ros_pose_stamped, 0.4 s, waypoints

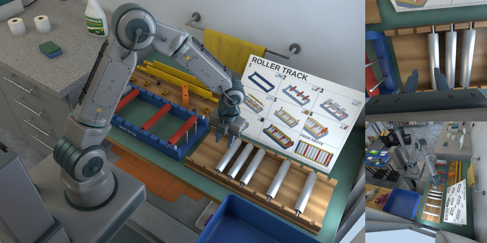R 448 -257 91, 0 0 -100, 2 -100 0, 36. Base. Camera -247 -539 912, 59 39 -70, 56 -83 1
pose: {position: {x: 0.4484, y: -0.2570, z: 0.0913}, orientation: {x: -1.000, y: -0.010, z: -0.002, w: 0.001}}
gripper: {position: 0.0359}
base: {forward: 0.0000, left: 0.0000, turn_left: 0.000}

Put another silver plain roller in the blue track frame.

pose: {position: {x: 0.4488, y: -0.2818, z: 0.0750}, orientation: {x: -1.000, y: -0.010, z: -0.002, w: 0.001}}
